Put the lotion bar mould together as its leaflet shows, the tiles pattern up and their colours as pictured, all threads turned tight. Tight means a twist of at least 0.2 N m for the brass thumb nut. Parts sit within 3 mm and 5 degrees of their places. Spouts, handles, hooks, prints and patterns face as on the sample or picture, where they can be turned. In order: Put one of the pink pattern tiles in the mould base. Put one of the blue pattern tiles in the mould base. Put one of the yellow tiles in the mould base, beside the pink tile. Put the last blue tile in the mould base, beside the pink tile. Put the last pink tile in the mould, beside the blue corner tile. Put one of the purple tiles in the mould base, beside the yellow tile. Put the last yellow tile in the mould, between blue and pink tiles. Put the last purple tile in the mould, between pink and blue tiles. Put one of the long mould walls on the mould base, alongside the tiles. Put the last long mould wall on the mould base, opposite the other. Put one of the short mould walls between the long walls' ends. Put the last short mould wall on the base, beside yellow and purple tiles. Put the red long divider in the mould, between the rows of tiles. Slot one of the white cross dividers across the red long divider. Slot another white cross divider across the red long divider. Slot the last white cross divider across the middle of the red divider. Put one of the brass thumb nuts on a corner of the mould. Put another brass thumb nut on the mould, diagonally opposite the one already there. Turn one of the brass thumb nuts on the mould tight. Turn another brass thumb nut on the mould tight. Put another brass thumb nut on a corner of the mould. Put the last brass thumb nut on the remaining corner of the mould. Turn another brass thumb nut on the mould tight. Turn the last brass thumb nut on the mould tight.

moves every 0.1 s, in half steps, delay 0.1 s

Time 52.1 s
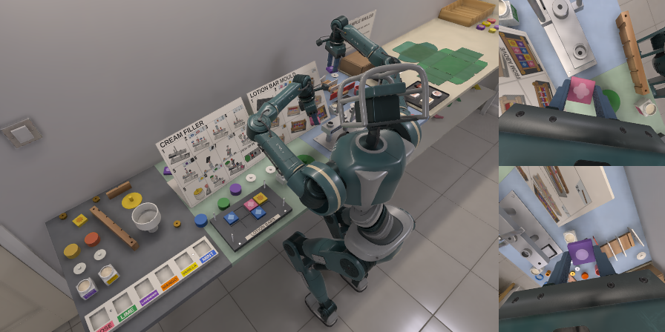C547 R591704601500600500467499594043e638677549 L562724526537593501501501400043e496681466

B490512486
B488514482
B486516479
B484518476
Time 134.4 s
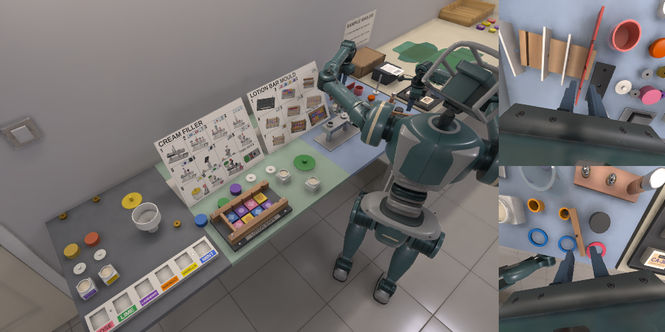C547 R686745568500600500541500591030e729689506 L613743628501600501562500422022e576695562

R502524498 L497522497500502500500
R502532498500502500500 L497530497
R500538498 L499538496
R500538498 L502538498
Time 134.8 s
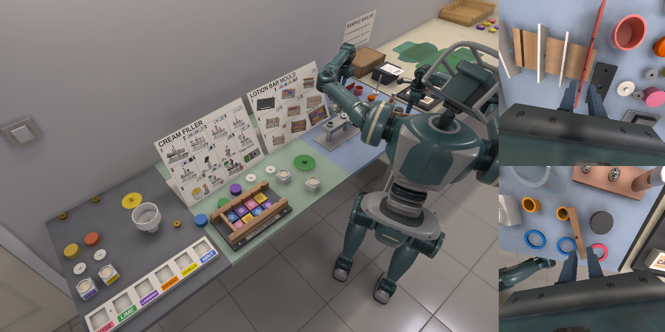C547 R687751568500600500542500591019e730692507 L612749627501600501561500421022e575697561

R500534498 L500532498
R500526500 L500526498
R500518500 L500518500
R500512500 L500510500
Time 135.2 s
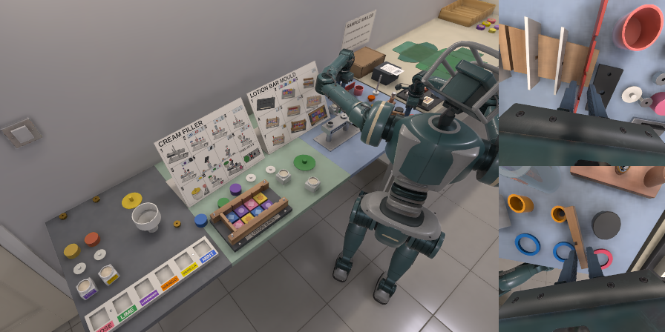C547 R686758568499600500542501591019e730695507 L612756627500600500561500421022e575699561

L500504500
hold
R500500500
hold
R500500500500502500481 L500500500500502500478
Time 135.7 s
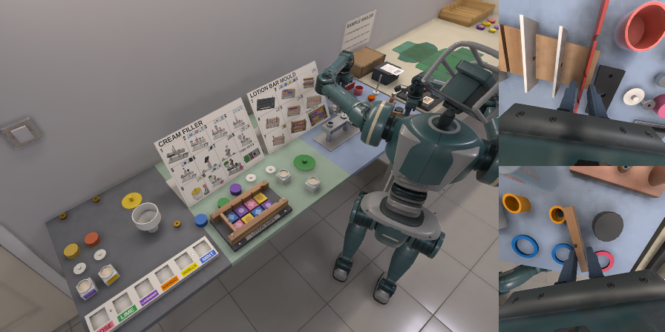C547 R686759568499600500542500591019e730696507 L612756627500600501561500421022e575699561

hold
hold
hold
hold
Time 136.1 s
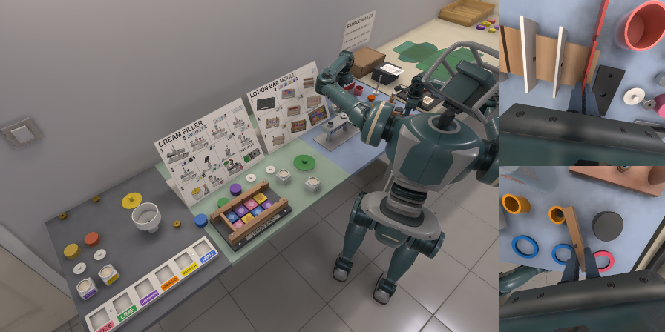C547 R686759568499600500543501590012e730696507 L612756627500600501561500421003e575699561

hold
R502490500 L500488500
R502476498 L500472500
R506458492 L500448500
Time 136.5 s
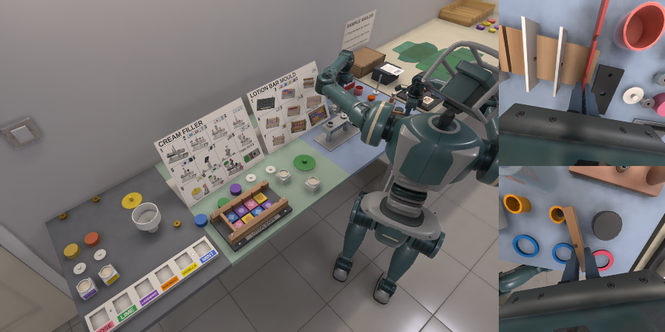C547 R687756567499600500543500590011e730694507 L612754627500600500561500421003e575698561

R515446486 L500426500
R524438472500498500500 L500408500e509464502
R533438456 L500400500
R538446442 L503400497
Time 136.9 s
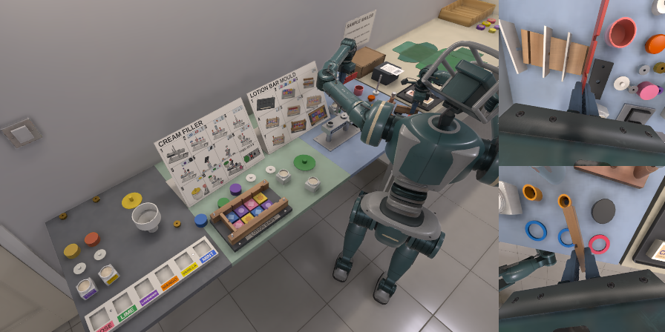C547 R692743561500600500542500591011e739687502 L612734627501600501561500421003e576691561

R544456431e571462453 L508406492
R544462424 L525426482
R545466418 L542448468
R545468418 L561472453500500502500
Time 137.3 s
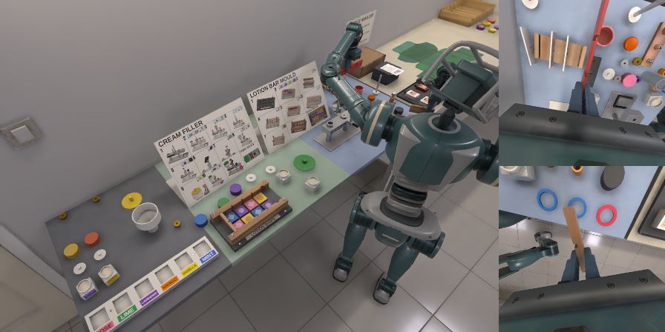C547 R702735545500600501542500591011e755680491 L618718623501600501561500421003e579685562

R547468417 L575488442
R547470417 L582498436
R547470417 L583502434
R546468416 L583502434e520490506
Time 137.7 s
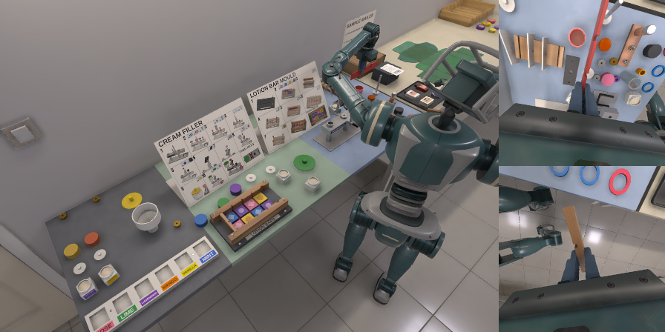C547 R712728526500600500542500591011e768676476 L635716609500600501561501421003e581685562

R545468418 L583500434
R539472428 L584498436
R533476439e528492434 L584500436
R525484455 L584502436
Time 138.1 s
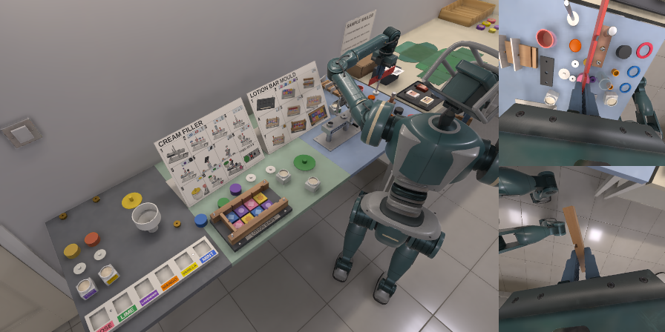C547 R721721510500600500542500591011e776675460 L654716594500600501561501421003e589682565

R516490472 L582500436
R508494488 L584500436
L582500436e563482506
L580500439e562480502
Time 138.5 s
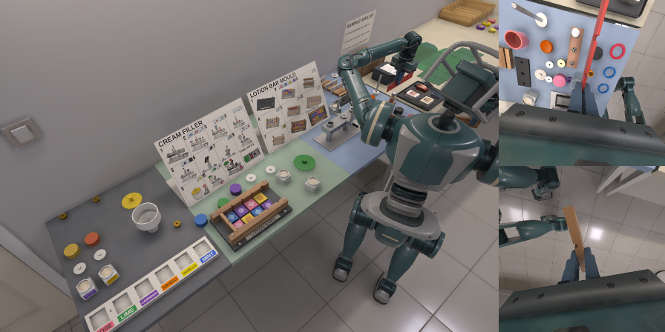C547 R723720506500600500542500591011e778675456 L673716580500600500561501421003e601679567

L574500446
L550500468
L520500497
L485500534
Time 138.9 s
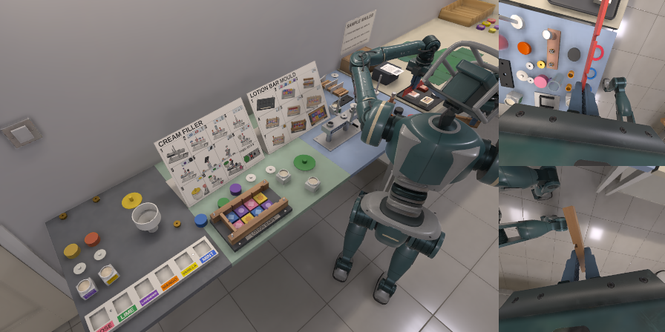C547 R723720507500600500542500591011e778675456 L684716573500600500561500421003e611677567

L459500561
L442500577
L436500580
L434500581
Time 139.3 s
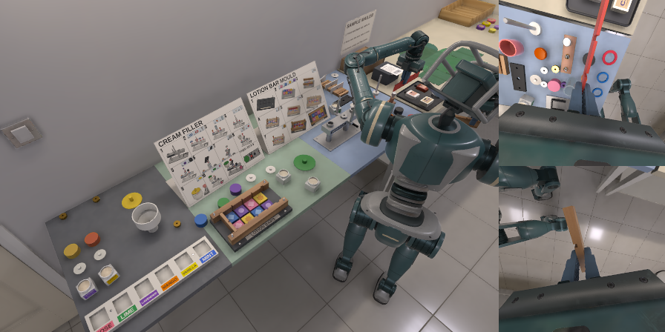C547 R723720507500600500542500591011e778675456 L673716589500600500561500421003e603680567

L436498578
L434494562
L431486538
L429476504
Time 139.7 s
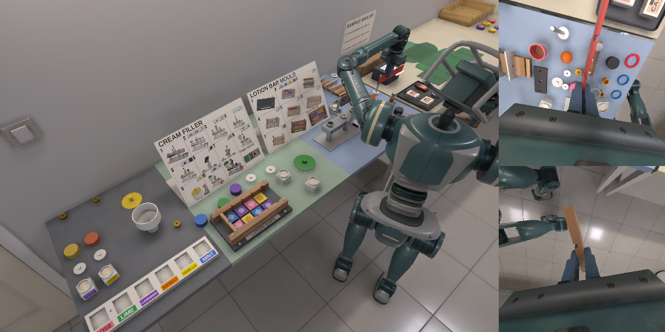C547 R723720507500600500542500591011e778675456 L657715602500600500561500421003e595681566

L426468474e433490478
L424462454e425480468
L425462443e424480462
L432466446e434486464
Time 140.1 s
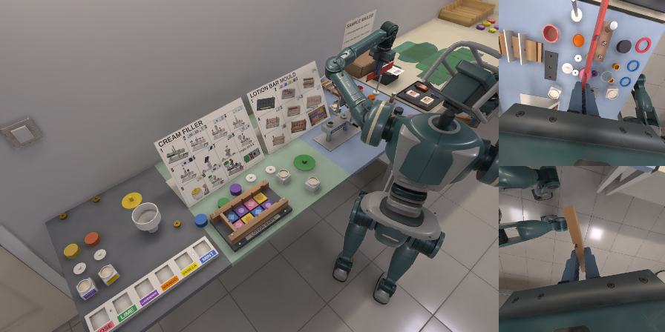C547 R723720507500600500542500591011e778675456 L641707593501600501561500421003e578678559

L442470454e448498471
L457478467e467502481
L475484479e480496486
L490492490
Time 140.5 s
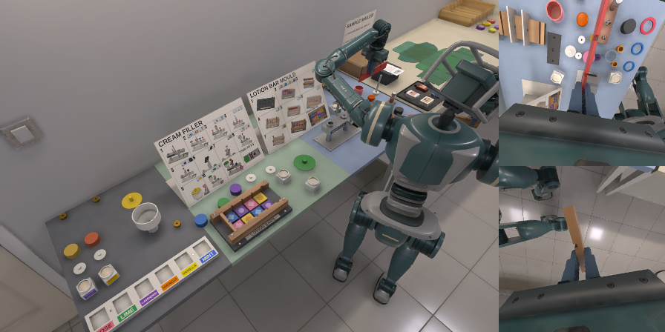C547 R723720507500600500542500591011e778675456 L631702585501600500561500421003e570678554

L497498497
hold
hold
B499500502
B499501508
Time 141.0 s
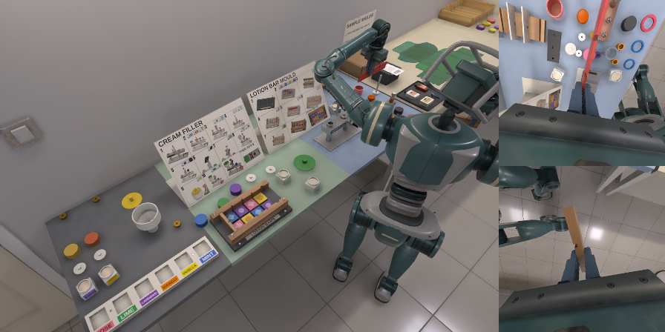C547 R723720507500600500542500591011e778675456 L631702585500600500561500421003e569678554

B499501518
B498501527
B497502536
B497503544
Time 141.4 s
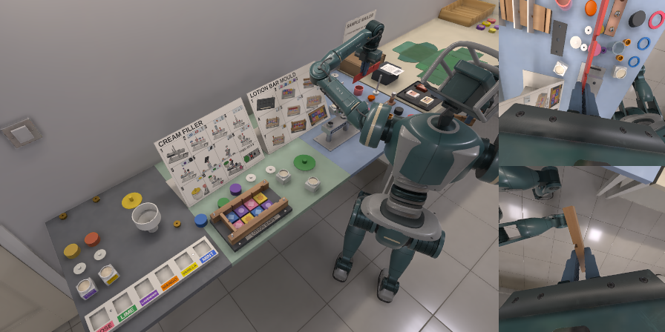C547 R718720511500600500535500594011e776675466 L619702582500600500567500426003e561678546

B496503551
B496503558
B495503565
B495503569
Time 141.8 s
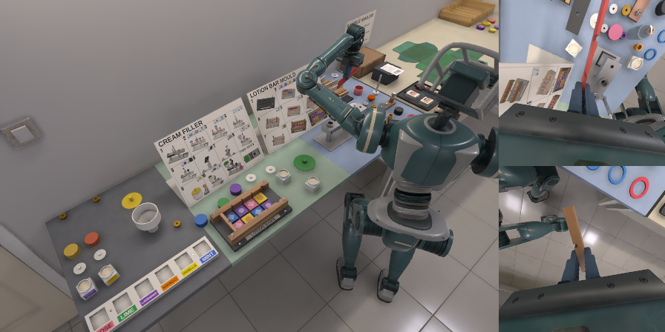C547 R704720521500600500518500598011e769675486 L595702573500600500579500439003e543678528

B495503573
B494504576
L500500500 B494504579
B494504579
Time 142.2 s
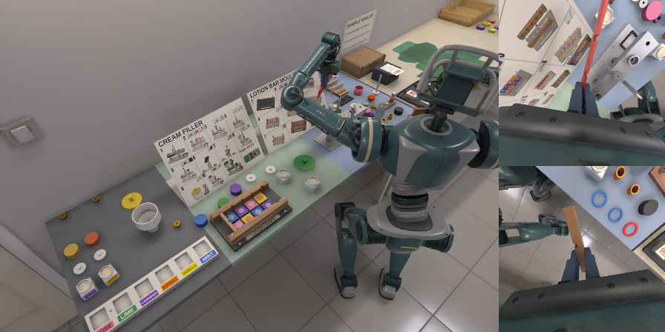C547 R684720529500600500494500600011e756675511 L565702555500600500591500459003e526678498

B494504578
R500500500500500502500 B494504577
B494503575
B495503572
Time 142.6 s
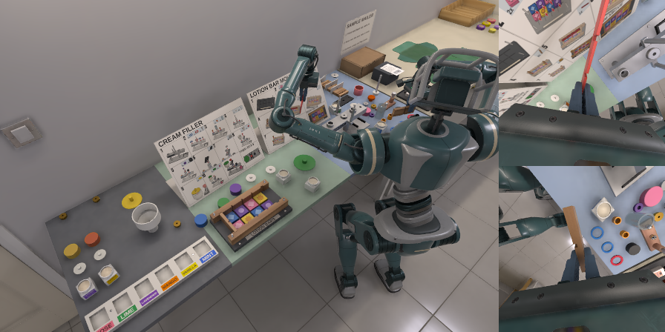C547 R661720533500600500471500596011e736675532 L540702529500600501598500482003e516678465

B495503567
B496503562
B496503555
B496503548
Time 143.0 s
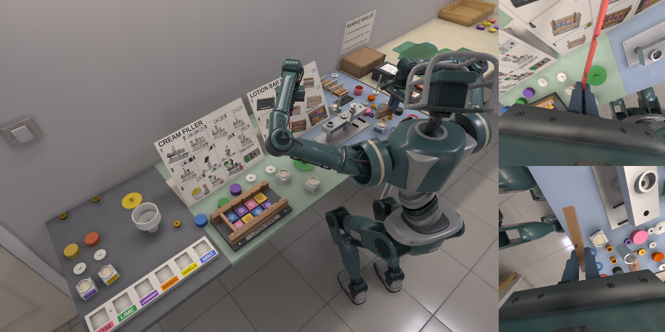C547 R643720532500600499453500588011e717675546 L525702505500600501600500502003e514678437

B497502540
B498501533
B498501524
B499501514
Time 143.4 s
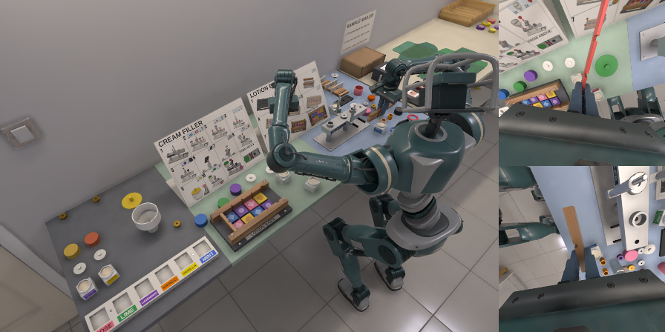C547 R634720530500600499444500583011e705675551 L519702490500600500599500512003e515678422

B500501506
B500500506
B501501512
B501502522
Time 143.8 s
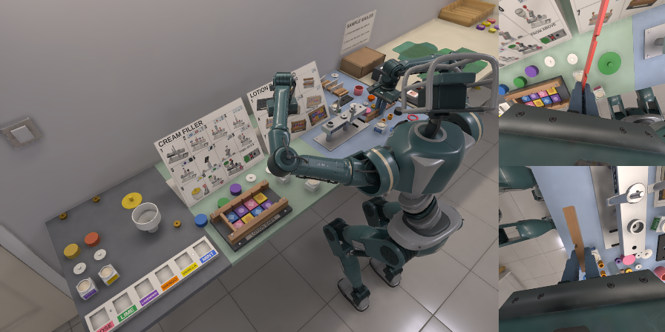C547 R631720529499600499441500581011e702675553 L518702487500600500599500515003e515678418

B501502531
B502503540
B503504548
B503504555
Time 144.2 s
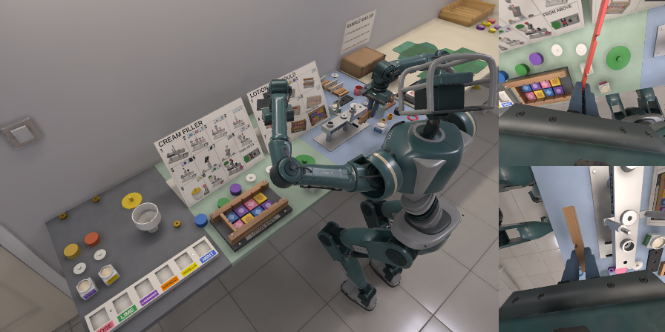C547 R619720527500600499432500573011e687675559 L512702471500600500596500526003e517678403

B503504561
R502500500 B503505566
B503506572
B503506574
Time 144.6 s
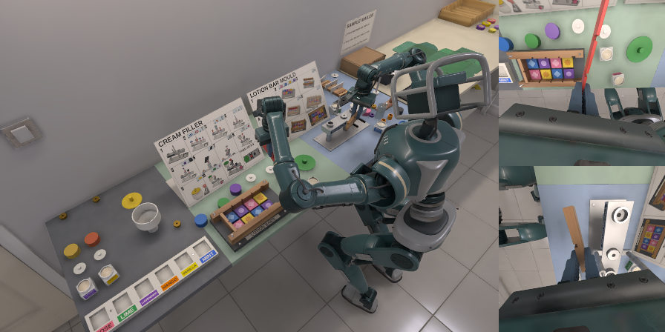C547 R600720520500600499419500558011e660675565 L506702444500600500589500545003e525678378

B503506577
B504506579
B504506578
B504506579
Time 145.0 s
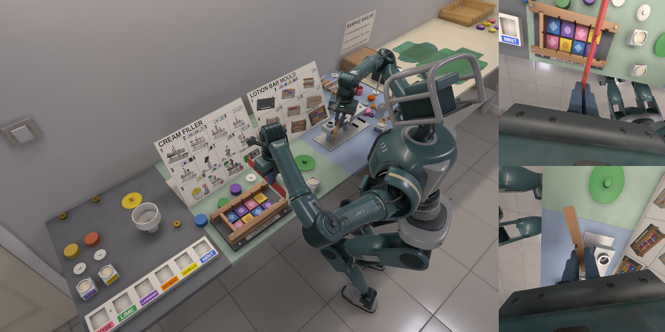C547 R579720507500600499407500537011e626675565 L506702410500600500575500566003e541678351

B503506576
B503506574
B503506569
B503505566
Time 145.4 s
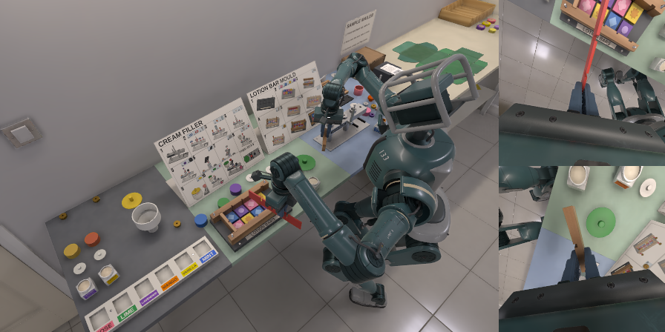C547 R563720490500600499401500514011e596675557 L515702379500600500558500581003e562678329

B503504559
B503504553
B502504545
B502503537
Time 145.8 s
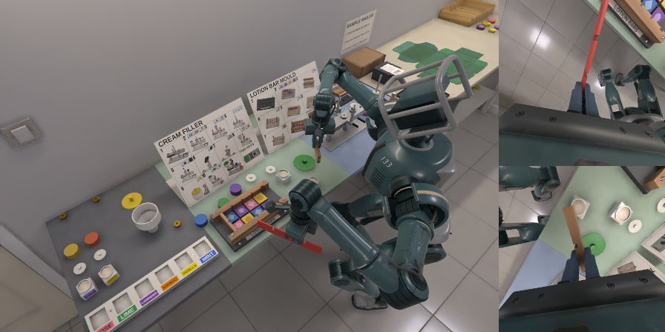C547 R554720475500600499400500498011e575675547 L525702358500600500544500590003e580678317

B502502529
B501501520
B500501510
hold
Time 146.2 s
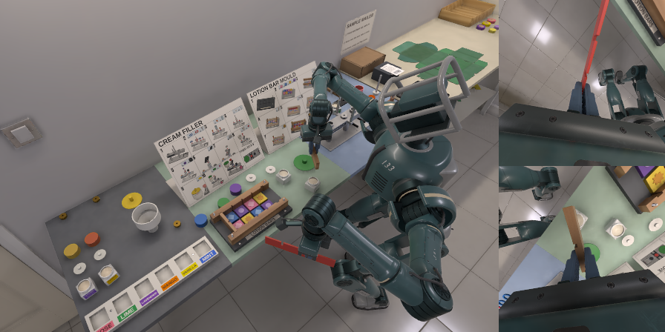C547 R551720470500600499400500491011e567675542 L530702350500600500538500592003e587678313

hold
hold
hold
hold
R495502495500510500500 L495504507500492500500
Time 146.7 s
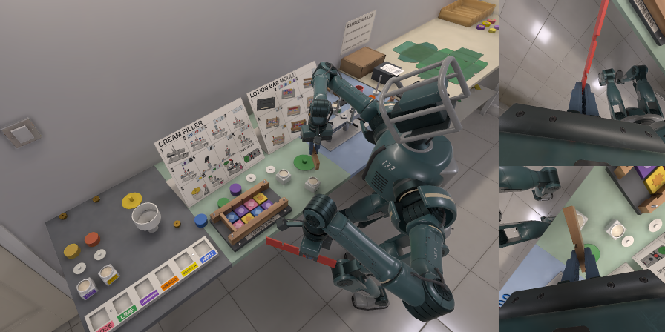C547 R551720470500600499400500491011e568675542 L530702350500600500538500592003e587678313

R488504491500522500500 L487510515500482500500
R478508483500538500500 L476518528500470500500
R470512476500552500500 L467526543500456500500
R462516470500568500500 L457534555500442500500
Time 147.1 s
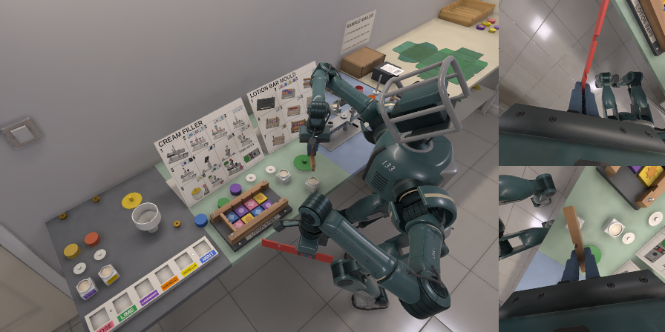C547 R548721467500600499401500513011e565674539 L526705355500600500521500598003e583676316

R455518465500578500500 L450538561500434502500
R455520463500580500500e478486458 L449540565500430502500
R455520463498580502500e482484457 L451540563502430502500
R455518463498580502500 L456536557502438502500
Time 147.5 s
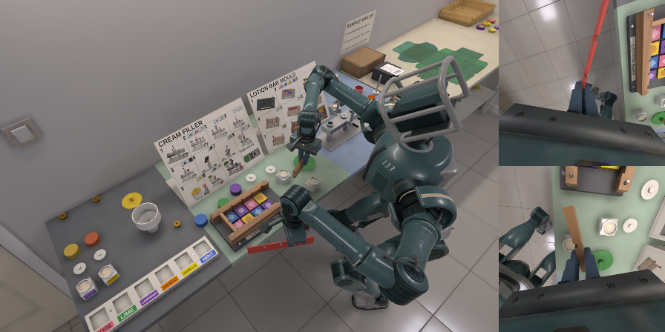C547 R538726459501600500425501566011e560671529 L515713369500600500471500596003e572674325

R455518463500580500500 L464528547500448500500e466490539
R455518463500582500500 L475520532500462500500
R457518463500582500500 L484510520500478502500
R457518463500580500500 L494506508500490502500
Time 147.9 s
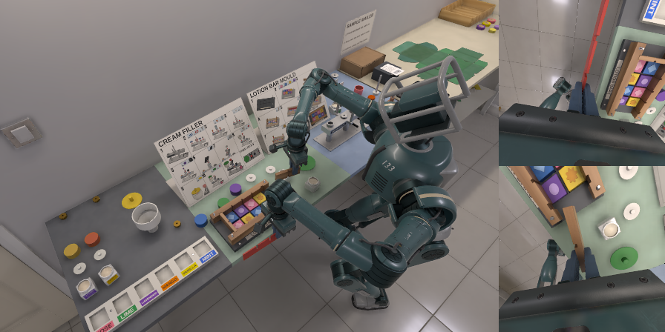C547 R528730451501600500478500598011e555671518 L508719378500600500439500580003e566673331

R455518465498580500500 L498502500
R455518465498580502500
R457518463500580500500
R459522466500574500500
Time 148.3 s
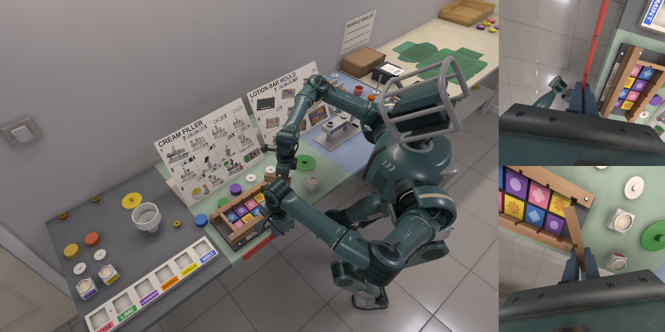C547 R518734442501600499539500592011e552672507 L507719378499600500437499578003e566673331

R462524470498566500500
R472524478498550502500
R482524486500532502500
R492520494500516500500
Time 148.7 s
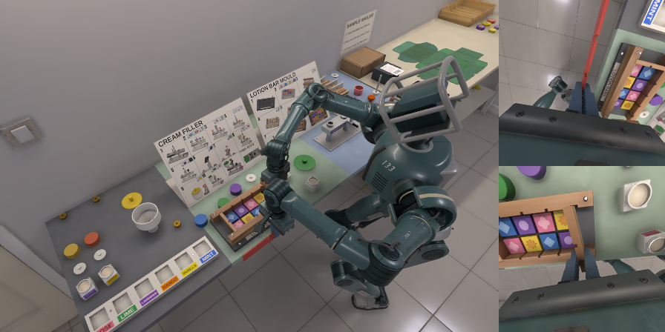C547 R511739436500600499575501566011e550674499 L507719378499600500437499578003e566673331

R498514498
hold
hold
hold
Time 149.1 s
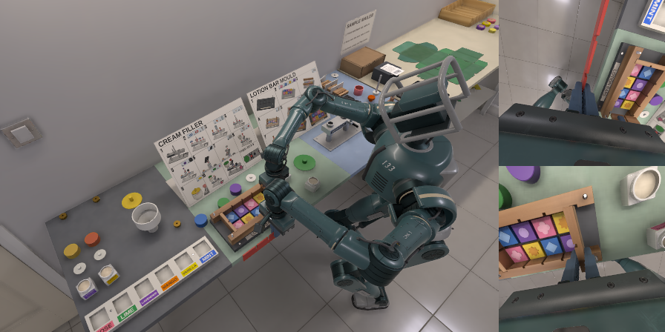C547 R510742436500600499578501563011e550675499 L507719378499600500438499578003e566673331

R500502500
R500506502
R503510503
R503514503500502500500e500498500
R500516502
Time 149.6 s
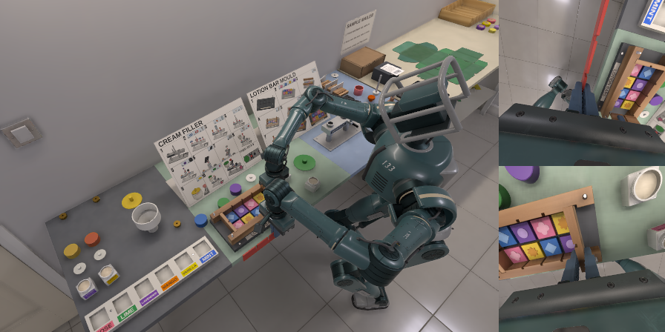C547 R510744436500600499578501563011e549675500 L507719378499600500438499578003e566673331

R500514500
R500510500
R500506500
hold
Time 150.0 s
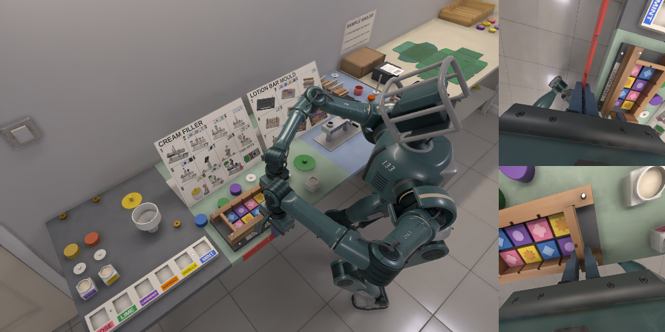C547 R510746436500600499578501562011e549676499 L507719378499600500438499578003e566673331

R500502500
hold
hold
R500504500
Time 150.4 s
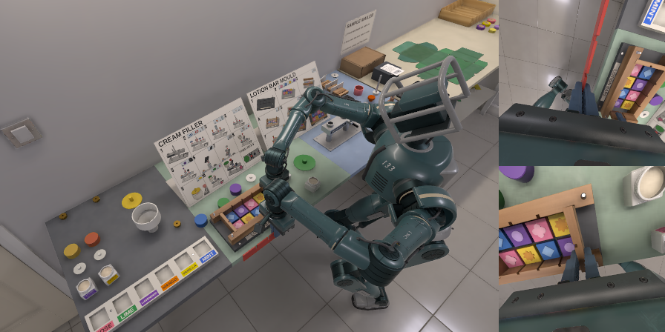C547 R510747436500600499578501562011e549676499 L507719378499600500438499578003e566673331

R500512500
R500522500
R500528500
R500526500
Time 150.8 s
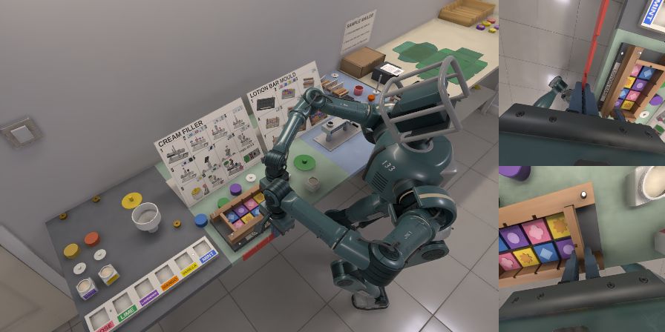C547 R510751436500600499578501562011e548678499 L507719378499600500438499578003e566673331

R500522500
R500514500
R500508500
R500504500
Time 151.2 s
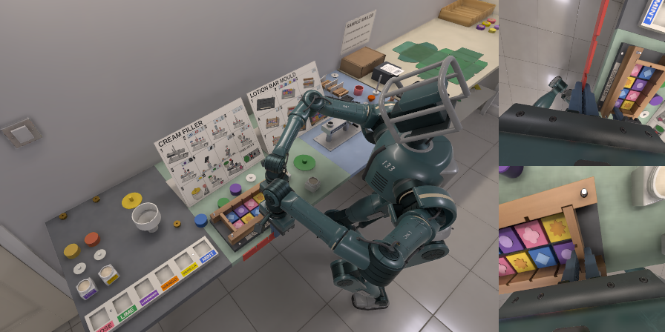C547 R510754436500600499578501562011e548680499 L507719378499600500438499578003e566673331

hold
hold
R500502500500500498510
hold
R500500500
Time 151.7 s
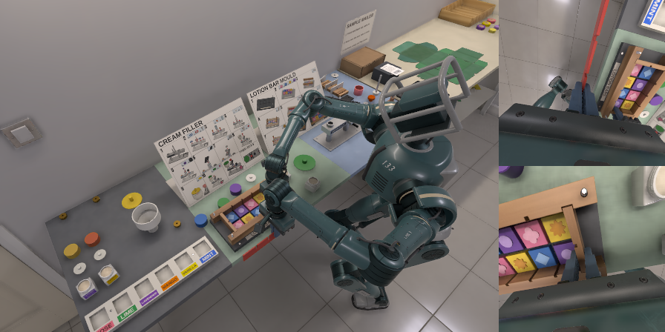C547 R510755436500600499578500562021e548680499 L507719378499600500438499578003e566673331

hold
hold
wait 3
R500488500 L496502511
R500474502 L493506524
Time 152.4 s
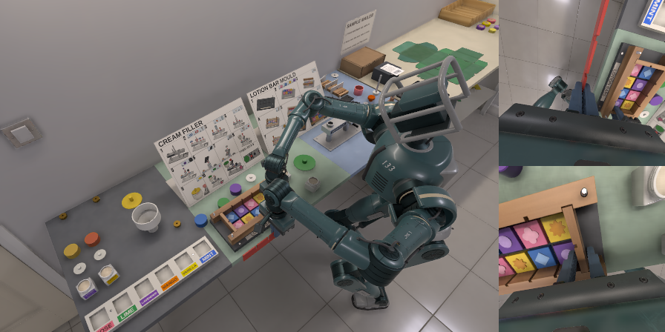C547 R511754436501600499578500562021e548680499 L507719378499600500437499578003e565673332

R505460505 L487514542
R515450511 L482520557
R532454523 L476526575
R548466538 L475528586
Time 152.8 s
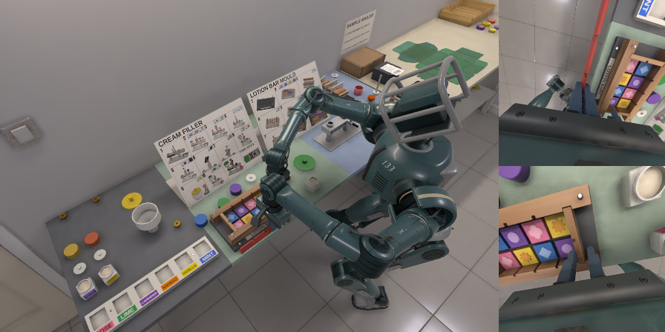C547 R513745438500600499578500562021e551674504 L504723389499600500438500578003e558673341

R561482550500500500500 L473530588500500500500
R571492558 L471530589
R571496566 L472530591
R566496571 L473530588
